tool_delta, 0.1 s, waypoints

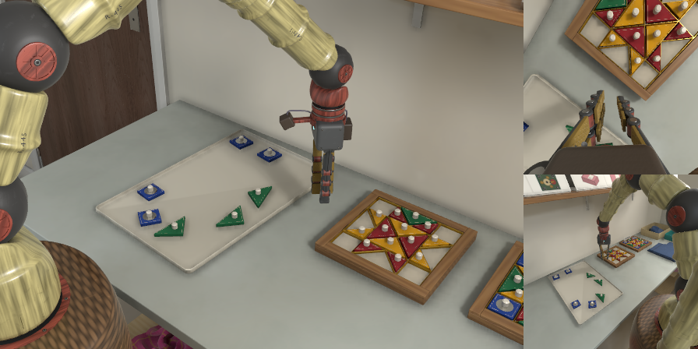R 133 739 1044, 1 100 0, 5 0 -100, 24. Base. Camera 832, 0 56 83, 100 -1 0

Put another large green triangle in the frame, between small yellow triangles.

R406491503500499469500 B500500500
